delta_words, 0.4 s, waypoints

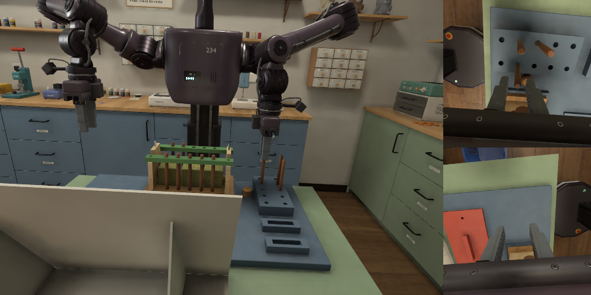R -352 196 692, 0 100 0, 2 0 100, 36. L 138 267 721, 0 100 0, -2 0 -100, 26. Base. Camera 409, 2 33 94, 100 -5 0

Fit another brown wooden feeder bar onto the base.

R right 0 tipaway 0 L right 0 tipaway 0 close 26 B500500500
